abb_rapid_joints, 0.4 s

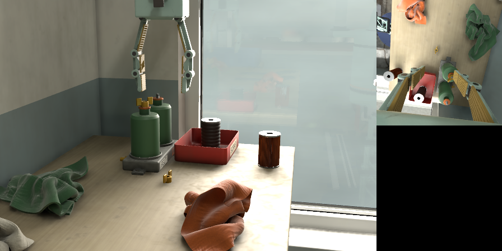R joints -70 42 104 1 34 68, 290 719 232, -1 0 -100, -1 100 0, 100. Torso joints 269. Base. Camera -934 375 436, 95 22 -24, 22 -98 0
MoveAbsJ [-69.8,41.5,104.4,1.2,34.3,68.0], vmax, fine, tool0;
g_MoveTo 99.9;
Set_torso [269.4];
Set_base [0.0,0.0,0.0];

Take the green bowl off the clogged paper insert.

MoveAbsJ [-64.7,46.1,94.2,0.5,39.6,64.2], vmax, fine, tool0;
Set_base [0.0,-0.1,0.0];
